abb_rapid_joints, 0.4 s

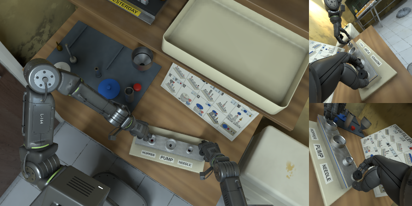R joints 111 65 -119 113 101 -41 -10, 493 -215 93, 0 1 -100, 62 78 1, 31, tips 13 18 105, 20 61 105, 5 60 105, -8 33 53, -18 33 48. L joints 135 27 -144 131 86 -10 29, 388 38 93, 0 1 -100, -36 93 1, 31, tips 13 -17 104, 20 -61 105, 5 -61 105, -8 -34 55, -18 -33 50. Torso joints 724. Base. Camera 182 -125 1251, 29 17 -94, 60 -79 5
T_ROB_R: MoveAbsJ [111.4,65.0,-118.6,112.6,101.0,-41.4,-10.0], vmax, fine, tool0;
T_ROB_R: g_MoveTo 30.6;
T_ROB_R: Set_thumb [12.7,17.7,104.6];
T_ROB_R: Set_index [19.9,61.3,105.0];
T_ROB_R: Set_middle [5.4,60.4,104.6];
T_ROB_R: Set_ring [-7.9,33.1,53.2];
T_ROB_R: Set_little [-18.0,32.9,47.8];
T_ROB_L: MoveAbsJ [135.4,27.3,-144.2,130.6,85.6,-10.1,28.5], vmax, fine, tool0;
T_ROB_L: g_MoveTo 31.0;
T_ROB_L: Set_thumb [12.7,-17.3,104.2];
T_ROB_L: Set_index [19.6,-61.0,105.3];
T_ROB_L: Set_middle [5.4,-60.9,105.3];
T_ROB_L: Set_ring [-7.9,-33.6,54.8];
T_ROB_L: Set_little [-17.9,-32.8,49.8];
Set_torso [724.3];
Set_base [0.0,0.0,0.0];

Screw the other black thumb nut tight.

T_ROB_R: MoveAbsJ [107.0,63.8,-113.9,107.0,114.4,-46.5,-32.8], vmax, fine, tool0;
T_ROB_R: g_MoveTo 30.5;
T_ROB_R: Set_thumb [12.9,17.9,104.2];
T_ROB_R: Set_index [19.9,61.2,105.0];
T_ROB_R: Set_middle [5.4,61.0,105.1];
T_ROB_R: Set_ring [-7.9,34.0,55.1];
T_ROB_R: Set_little [-18.1,32.9,49.4];
T_ROB_L: MoveAbsJ [126.8,34.7,-132.6,134.5,62.2,-29.0,58.9], vmax, fine, tool0;
T_ROB_L: g_MoveTo 31.1;
T_ROB_L: Set_thumb [13.3,-16.9,104.2];
T_ROB_L: Set_index [19.7,-60.9,105.3];
T_ROB_L: Set_middle [5.4,-61.1,105.3];
T_ROB_L: Set_little [-17.7,-32.7,49.1];
